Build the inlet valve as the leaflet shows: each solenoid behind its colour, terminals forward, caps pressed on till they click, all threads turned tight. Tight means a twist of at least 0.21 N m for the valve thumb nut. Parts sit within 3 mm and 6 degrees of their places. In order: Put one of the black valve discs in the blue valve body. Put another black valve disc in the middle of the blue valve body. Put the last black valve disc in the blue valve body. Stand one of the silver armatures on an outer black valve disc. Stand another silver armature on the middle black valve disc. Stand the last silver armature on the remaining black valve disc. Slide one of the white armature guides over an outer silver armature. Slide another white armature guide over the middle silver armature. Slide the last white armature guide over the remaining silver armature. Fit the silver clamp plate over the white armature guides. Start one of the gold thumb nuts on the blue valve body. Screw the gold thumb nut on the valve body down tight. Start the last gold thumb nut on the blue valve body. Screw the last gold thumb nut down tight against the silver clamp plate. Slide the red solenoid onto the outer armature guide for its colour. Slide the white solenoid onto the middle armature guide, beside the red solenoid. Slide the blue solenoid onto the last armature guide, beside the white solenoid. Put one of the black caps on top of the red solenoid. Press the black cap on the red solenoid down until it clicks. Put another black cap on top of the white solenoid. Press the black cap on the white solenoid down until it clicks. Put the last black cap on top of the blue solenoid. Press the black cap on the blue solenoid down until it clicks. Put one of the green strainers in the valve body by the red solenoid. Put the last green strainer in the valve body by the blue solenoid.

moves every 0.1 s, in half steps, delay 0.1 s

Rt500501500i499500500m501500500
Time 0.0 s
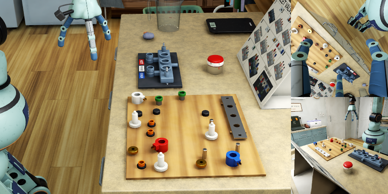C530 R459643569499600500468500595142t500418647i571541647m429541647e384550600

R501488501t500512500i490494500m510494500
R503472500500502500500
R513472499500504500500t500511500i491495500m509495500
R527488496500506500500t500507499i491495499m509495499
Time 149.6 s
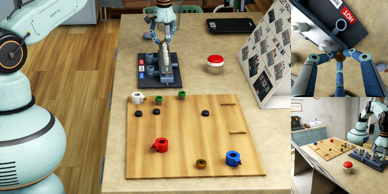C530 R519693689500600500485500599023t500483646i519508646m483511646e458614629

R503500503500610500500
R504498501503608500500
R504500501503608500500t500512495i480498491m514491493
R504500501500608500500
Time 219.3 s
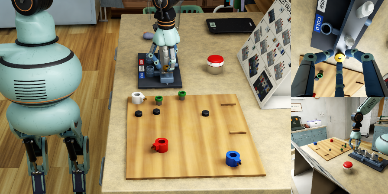C530 R519693635500600500600500498034t500475647i522512646m478513646e458576666

hold
hold
R500500500500500500500
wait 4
Rt500505500i496498500m504498500
hold
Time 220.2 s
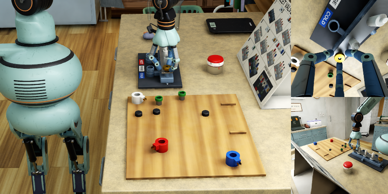C530 R519694635500600500599500516034t500475647i522513646m478513646e458576666

R500500500500502500500t500505500i496498500m504498500
R500500500500504500500t500505500i496498500m500501500
R500500500500512500500t500505500i500499500m499500500
R500500500500526500500t500501499i499499499m502499499
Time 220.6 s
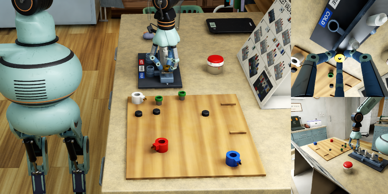C530 R519694635500600500599500515027t500480647i518511647m480511647e458576666

R500500500500558500500t500505497i492496496m509495496
R500500500500590500500t500508496i487493494m514492494
R500500500503606500500t500509496i486494494
R500500500503610500500t500510496i485493493m513491494
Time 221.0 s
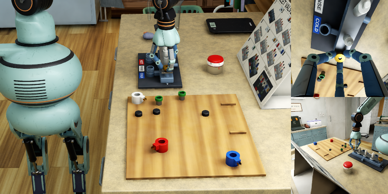C530 R519694635500600500596500473024t500482646i518509646m482512646e458576666

R500500500500608500500t500511495i483493492m514490493
R500500500500610500500i482493491m514490492
R499500499501608499500
R499500499501610499500
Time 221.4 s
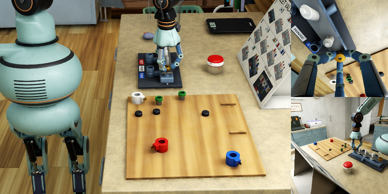C530 R519694635500600500544500410023t500482646i518509646m483511646e459576666

R497500500500610500500
R497500500501608501500
R497500500503608500500
R497500500500608500500
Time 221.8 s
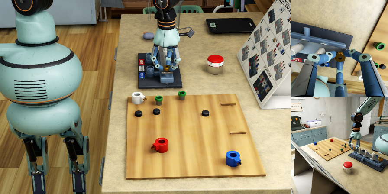C530 R520694635500600500464500407023t500482646i518509646m483511646e459576666

R496500499500610500500
R496500501501610501500
R496500501501608501500
R496500501500600500500t500513494m513491494
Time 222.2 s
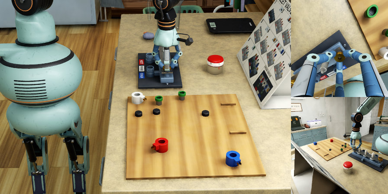C530 R520694635500600500404500474023t500481646i518508646m483510646e459576666

R496500501500562500500
R496500501500524500500
hold
hold
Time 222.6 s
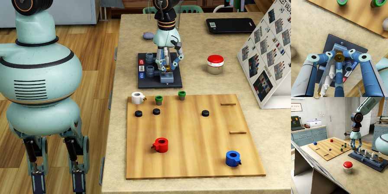C530 R520694635501600500401501512023t500481646i517508646m482509646e458576666

Rt500510496i487496495m511494495
R497500503501496501500t500503499i496499499m504498499
R497500503501484501500t500499500i501501500m499501500
R497500503500466500500t500497500i502501500m497502500
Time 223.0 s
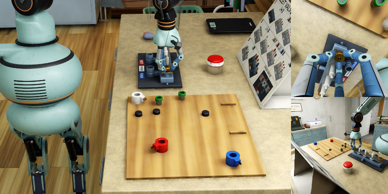C530 R520694635500600500400500510024t500480647i518509646m482509646e459576666

R497498503500434500500t500496500i503502500m496503500
R499496501499404501500m497502500
R500494500499394501500t500499499i502501499
R500494500500394500500
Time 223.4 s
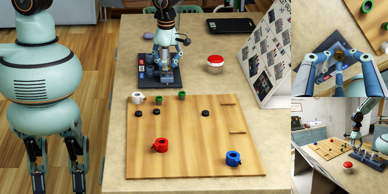C530 R519693635500600500411500455032t500476647i521511646m478511646e458576666

R500496500500392500500t500499500i501501500
R500498500500392500500
R500498500500392500500m500501500
R500498500499392499500
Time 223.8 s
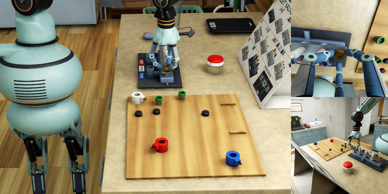C530 R519692635500600500471500404034t500475647i522512646m478512646e458576666

R500500500499392499500i500501500
R500502500500392500500
R500502500499392501500
R501502499499392501500
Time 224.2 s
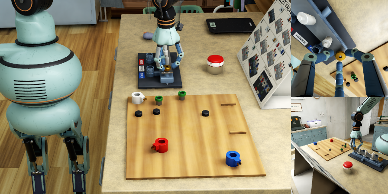C530 R519692635500600500551500414034t500475647i522513646m478512646e458575666

R500504500500392500500
R500506500500394500500
R500506500497394500500
R500504500497400500500
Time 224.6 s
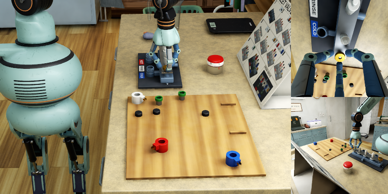C530 R519693635500600500598500478034t500475647i522513646m478512646e458576666

R500502500500436500500
hold
hold
hold
